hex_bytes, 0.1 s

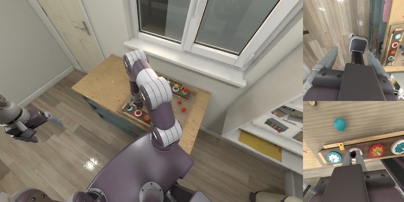R -95 789 440, 0 100 0, 87 0 -49, 17. L -451 486 157, 0 100 0, 73 0 68, 94. Base. Head -43 57. Camera 880, 0 84 54, 100 0 0

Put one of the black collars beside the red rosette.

7BD7FC80C800800800E4A800800800800800800000800800800800800
